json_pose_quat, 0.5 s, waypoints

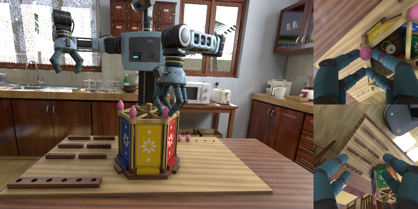R 442 -258 343, 10 14 -99, -82 57 0, 60, tips 19 -38 131, 19 38 131, -19 38 131, -19 -38 131. L 592 222 230, 8 -2 -100, -42 -91 -1, 15, tips 19 16 129, 19 -16 130, -19 -4 126, -19 5 127. Base. Camera 1070 272 347, -96 -18 -20, -20 98 4
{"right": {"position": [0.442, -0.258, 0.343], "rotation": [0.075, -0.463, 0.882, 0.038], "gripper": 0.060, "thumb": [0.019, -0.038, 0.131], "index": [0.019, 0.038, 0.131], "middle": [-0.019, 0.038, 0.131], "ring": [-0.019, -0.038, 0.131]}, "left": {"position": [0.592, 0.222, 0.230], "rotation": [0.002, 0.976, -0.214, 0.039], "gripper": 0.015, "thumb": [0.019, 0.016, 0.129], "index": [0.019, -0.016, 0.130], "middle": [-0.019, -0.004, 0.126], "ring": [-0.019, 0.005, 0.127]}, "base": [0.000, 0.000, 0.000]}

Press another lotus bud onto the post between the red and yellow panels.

{"right": {"position": [0.446, -0.257, 0.342], "rotation": [0.074, -0.463, 0.883, 0.038], "gripper": 0.061, "thumb": [0.019, -0.039, 0.131], "index": [0.019, 0.039, 0.131], "middle": [-0.019, 0.039, 0.130], "ring": [-0.019, -0.039, 0.131]}, "left": {"position": [0.593, 0.223, 0.244], "rotation": [0.002, 0.976, -0.215, 0.028], "gripper": 0.032, "thumb": [0.019, 0.025, 0.131], "index": [0.019, -0.024, 0.131], "middle": [-0.019, -0.019, 0.130], "ring": [-0.019, 0.019, 0.130]}}
